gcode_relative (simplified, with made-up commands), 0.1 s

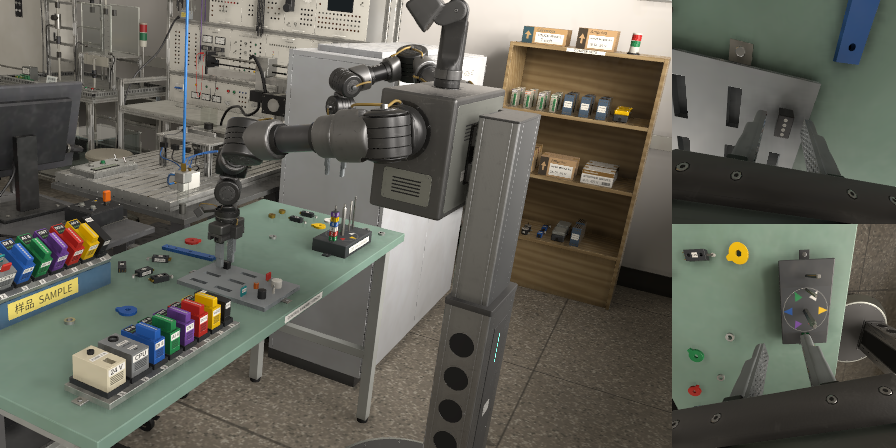R 504 -321 242, 0 0 -100, -97 -24 0, 39. L 596 103 35, 0 0 -100, 5 -100 0, 41. Base. Camera -518 1531 761, 45 -84 -31, -86 -50 9

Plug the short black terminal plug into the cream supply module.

T2 G91 G1 X0.0 Y0.0 Z0.0 A0.0 B0.0 C0.0 S30.7
